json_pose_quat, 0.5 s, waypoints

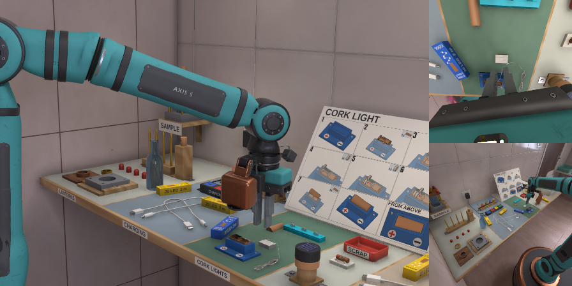R 397 -431 65, 0 0 -100, -16 -99 0, 14. Camera -697 -794 491, 89 39 -22, 40 -91 1
{"arm": {"position": [0.397, -0.431, 0.065], "rotation": [0.002, -0.997, 0.081, 0.000], "gripper": 0.014}}

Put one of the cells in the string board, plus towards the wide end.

{"arm": {"position": [0.470, -0.519, 0.057], "rotation": [0.001, -0.985, -0.172, -0.002]}}
